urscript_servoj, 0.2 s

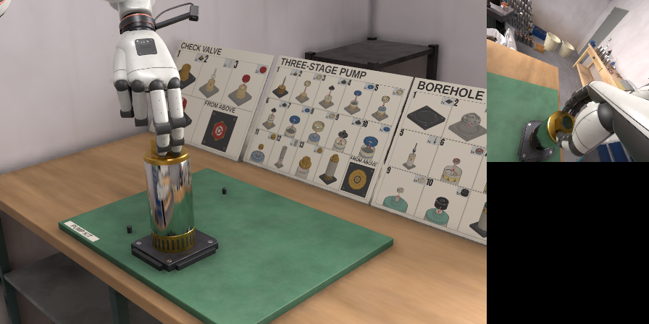R joints -25 28 74 -75 139 90, 566 132 241, 0 0 -100, -48 -87 0, 45, tips 22 34 176, 34 100 178, 9 101 178, -14 61 80, -31 59 72. Torso joints 484. Base. Camera -61 -712 594, 65 67 -36, 71 -71 -4
servoj([-0.4376, 0.4844, 1.2964, -1.3048, 2.4201, 1.5667])
rq_move(171)
set_thumb([0.022, 0.034, 0.176])
set_index([0.034, 0.100, 0.178])
set_middle([0.009, 0.101, 0.178])
set_ring([-0.014, 0.061, 0.080])
set_little([-0.031, 0.059, 0.072])
set_torso([0.484])
set_base([0.000, 0.000, 0.0000])

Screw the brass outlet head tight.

servoj([-0.4816, 0.3733, 1.4543, -1.2405, 2.1386, 1.5126])
rq_move(165)
set_thumb([0.022, 0.032, 0.176])
set_index([0.034, 0.102, 0.178])
set_middle([0.009, 0.103, 0.178])
set_ring([-0.015, 0.061, 0.080])
set_little([-0.030, 0.059, 0.072])
